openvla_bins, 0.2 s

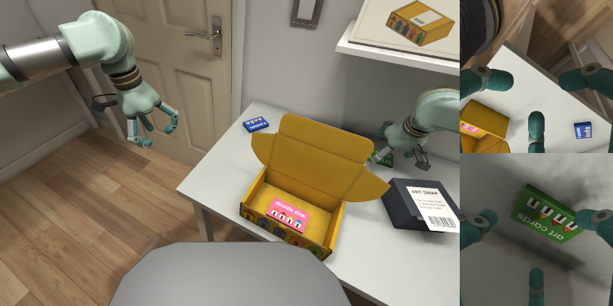R 493 -12 657, 23 34 91, -88 -32 34, 86, tips 0 -51 147, 44 26 147, -44 26 147. L -193 -47 559, 14 68 72, -65 -48 58, 49, tips 0 32 133, 28 -16 134, -28 -16 133. Base. Head 0 47. Camera 530, 0 -68 -74

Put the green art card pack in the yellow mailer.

128 128 128 128 128 128 156 128 128 128 128 128 128 128 128 128 128 128 128 128 128 128 89 128 128 128 128 128 128 128 128 128 128 128 128 128 128
